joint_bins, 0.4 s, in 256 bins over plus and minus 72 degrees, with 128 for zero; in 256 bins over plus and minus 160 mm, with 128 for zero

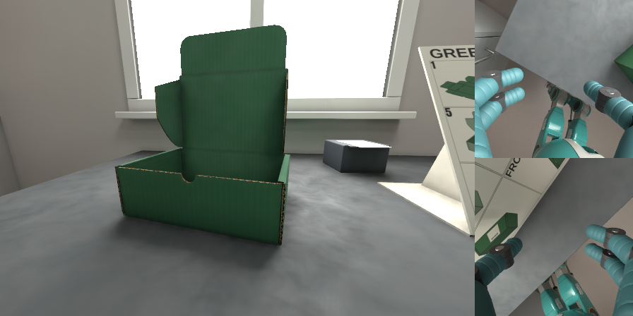R joints 135 117 -106 114 -76 89 -19, 384 -461 126, 0 1 -100, -76 -65 0, 70, tips 0 -44 144, 12 43 145, -12 43 145. L joints 150 116 -103 130 -70 97 -16, 353 362 192, 8 0 -100, 50 -86 4, 64, tips 0 41 140, 12 -40 142, -12 -40 141. Torso joints 396. Base. Camera 190 9 154, 97 9 -23, 9 -100 0

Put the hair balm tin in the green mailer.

123 130 124 94 126 127 69 142 128 128 128 128 128 128 128 128 128 128 128 128 128 128 128 128 130 128 128 128 128 128 128 128 128 128 128 128 128 128
